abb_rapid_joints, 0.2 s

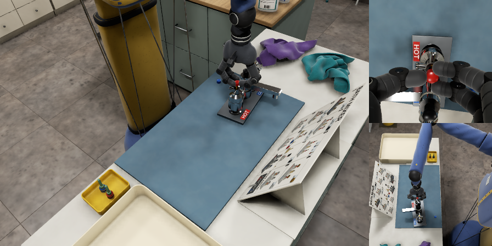R joints 98 22 -116 113 -66 -3 -18, 644 -32 158, 0 0 -100, -96 -28 0, 6, tips 0 -17 158, 15 12 160, -15 12 160. Torso joints 896. Camera 1189 -670 885, -54 39 -74, 64 76 -7
MoveAbsJ [97.6,22.3,-116.4,113.0,-65.6,-2.9,-17.9], vmax, fine, tool0;
g_MoveTo 5.9;
Set_thumb [0.0,-16.6,158.5];
Set_index [15.2,11.7,160.3];
Set_middle [-15.2,11.8,160.1];
Set_torso [896.0];

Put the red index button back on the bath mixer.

MoveAbsJ [97.6,22.3,-116.4,113.0,-65.7,-2.7,-18.2], vmax, fine, tool0;
g_MoveTo 0.0;
Set_thumb [0.0,-14.0,157.4];
Set_index [15.2,10.0,159.9];
Set_middle [-15.2,9.9,159.7];
